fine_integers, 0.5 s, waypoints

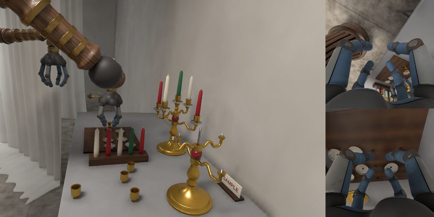R 654 19 92, 0 0 -100, 97 26 0, 47, tips 0 -34 178, 33 0 179, 0 34 179, -33 0 179. L 471 361 258, 0 0 -100, 66 75 0, 59, tips 0 40 179, 39 0 179, 0 -39 179, -39 0 179. Camera 93 -936 468, 69 68 -24, 71 -69 11
65393,1929,9157,-19148,-24894,13,4749,0,-3351,17848,3343,29,17877,6,3358,17911,-3330,-5,17875,47102,36055,25838,11052,29362,-52,5939,0,3966,17867,3938,0,17890,-2,-3933,17890,-3935,0,17891

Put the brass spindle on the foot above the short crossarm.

66734,4220,9777,-19152,-24894,21,3806,0,-3156,17748,2943,29,17727,6,2858,17711,-2930,-5,17725,47110,36038,25842,11057,29357,-50,5931,0,4053,17864,3926,0,17895,-1,-3923,17895,-3925,0,17896
